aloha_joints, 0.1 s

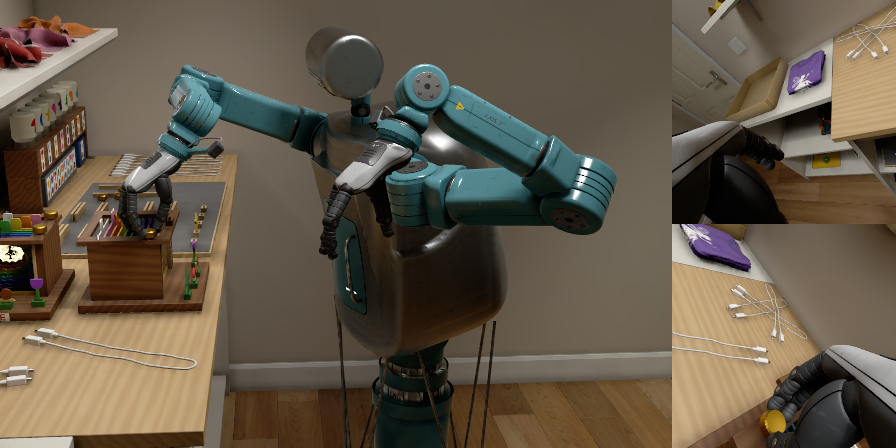R joints 126 10 -93 97 76 -80 79, 538 43 155, 0 0 -100, 98 18 0, 15, tips 8 32 123, 24 61 125, 7 63 125. L joints 92 123 -32 130 104 -91 39, 297 469 246, 0 0 -100, -91 -42 0, 96, tips 15 12 123, 21 -106 124, 4 -106 125. Torso joints 178. Base. Camera 705 1598 638, -30 -91 -30, -95 31 1
[1.604, 2.141, -0.564, 2.262, 1.810, -1.594, 0.682, 1.00, 0.015, 0.012, 0.123, 0.021, -0.106, 0.124, 0.004, -0.106, 0.125, 2.207, 0.182, -1.618, 1.687, 1.320, -1.396, 1.373, 0.16, 0.008, 0.032, 0.123, 0.024, 0.061, 0.125, 0.007, 0.063, 0.125, 0.178, 0.000, 0.000, 0.000]

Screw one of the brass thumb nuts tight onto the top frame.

[1.606, 2.141, -0.571, 2.263, 1.807, -1.590, 0.682, 1.00, 0.015, 0.012, 0.123, 0.021, -0.106, 0.124, 0.004, -0.106, 0.125, 2.235, 0.071, -1.651, 1.611, 1.333, -1.570, 1.670, 0.00, 0.019, 0.046, 0.120, 0.022, 0.054, 0.123, 0.006, 0.053, 0.122, 0.178, 0.000, 0.000, 0.000]
